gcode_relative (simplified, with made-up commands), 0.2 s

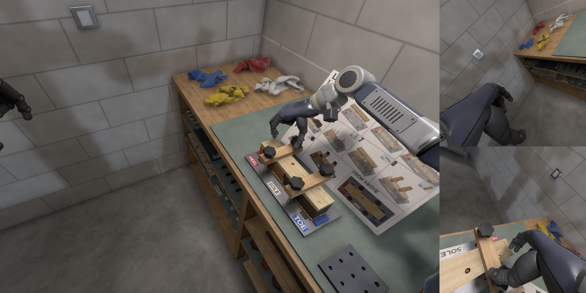R 596 -211 138, -1 0 -100, 47 88 0, 57, tips 44 8 122, 24 79 125, 7 79 125, -10 40 66, -21 39 60. L 398 384 342, 1 0 -100, -100 0 -1, 44, tips 15 -6 124, 15 -87 125, 6 -44 74, -10 -40 66, -21 -39 59. Base. Head 0 46. Camera 107 2 593, 70 0 -72, 0 -100 0

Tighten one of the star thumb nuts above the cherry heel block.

T1 G91 G1 X-14.4 Y-10.1 Z0.1 A0.0 B0.0 C0.0 S36.4
T1 M100 (thumb) -5.1 4.7 -0.8
T2 G91 G1 X1.1 Y0.8 Z-0.6
M100 (base) 0.4 0.3 0.1
